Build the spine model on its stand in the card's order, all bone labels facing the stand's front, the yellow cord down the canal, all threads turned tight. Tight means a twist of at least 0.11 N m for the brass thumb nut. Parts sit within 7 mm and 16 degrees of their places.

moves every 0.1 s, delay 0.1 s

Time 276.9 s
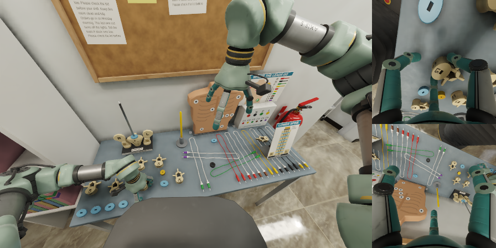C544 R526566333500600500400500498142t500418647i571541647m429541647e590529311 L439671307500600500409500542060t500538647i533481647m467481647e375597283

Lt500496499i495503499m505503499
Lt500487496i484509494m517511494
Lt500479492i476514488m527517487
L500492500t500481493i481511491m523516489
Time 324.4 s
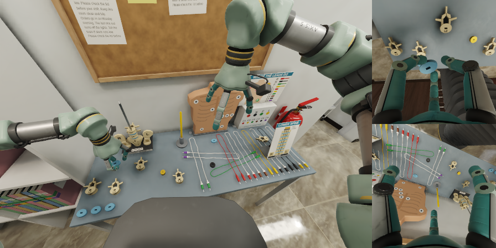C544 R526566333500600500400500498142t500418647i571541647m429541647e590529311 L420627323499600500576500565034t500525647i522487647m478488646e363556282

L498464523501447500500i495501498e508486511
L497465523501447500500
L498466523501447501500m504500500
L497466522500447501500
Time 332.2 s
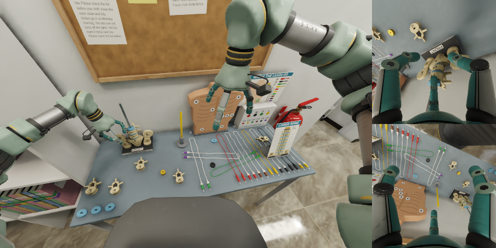C544 R526566332500600500400500498142t500418647i571541647m429541647e590529311 L407630354521598504403522491065t500540647i535480646m465480647e369572287

L506532421499524519500
L499534422499522513500
L488535425499516507500
L476536430499511503500
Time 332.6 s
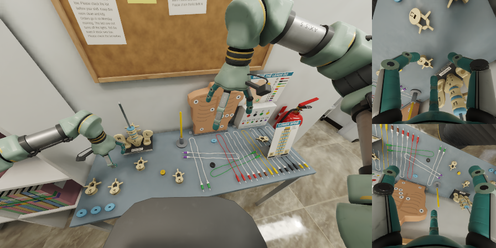C544 R526567333500600500400500498142t500418647i571541647m429541647e590529311 L407641329501600501401501516065t500540647i535480646m465480647e362573277

L462537438
L451536447
L442534457
L440529467
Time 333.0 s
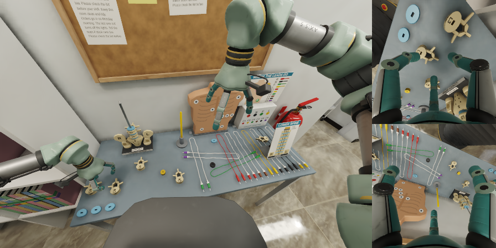C544 R526566333500600500400500498142t500418647i571541647m429541647e590529312 L395653311500600500403500523065t500540647i535480646m465480647e354573260

L445523476
L458516484
L475509491
hold
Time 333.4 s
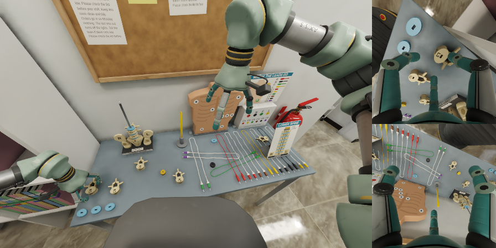C544 R527567333500600500400500498142t500418647i571541647m429541647e590529312 L379660304500600500403500523065t500540647i535480646m465480647e351569248

hold
hold
L500498499
L500500499
L500509500
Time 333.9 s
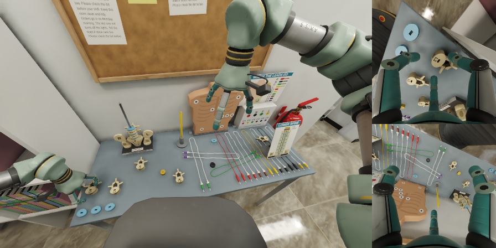C544 R527567333500600500400500499142t500418647i571541647m429541647e590529312 L377661303500600500403500523065t500540647i535480646m465480647e351568246

L501521502
L501525502
L501523501
L501516498
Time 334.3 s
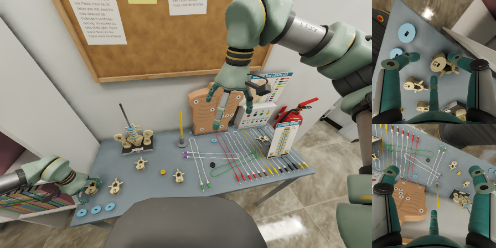C544 R527567333500600500400500498142t500418647i571541647m429541647e590529312 L377667304500600500403500523065t500540647i535480646m465480647e351571249

L502512495
L502507495
L502503496
hold
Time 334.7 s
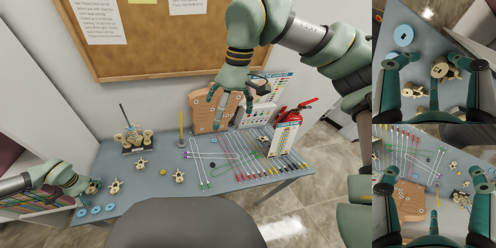C544 R527567333500600500400500498142t500418647i571541647m429541647e590529312 L377671303500600500403500523065t500540647i535480646m465480647e352573250

hold
hold
Lt500496500i497502500m503502500
Lt500494500i491505500m509505500
L501498499
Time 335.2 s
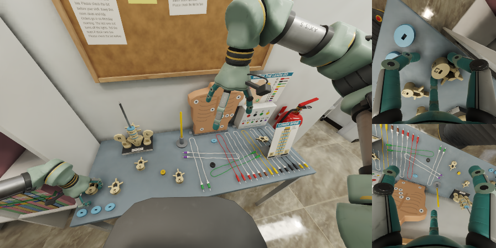C544 R527567333500600500400500498142t500418647i571541647m429541647e590529312 L377672303500600500403500523062t500538647i534480646m466480647e352573249

Lt500494500i496502500m504503500
Lt500496499i497502499m503502499
Lt500486495i486508494m515510494
L501497499t500478491i476514488m526516487
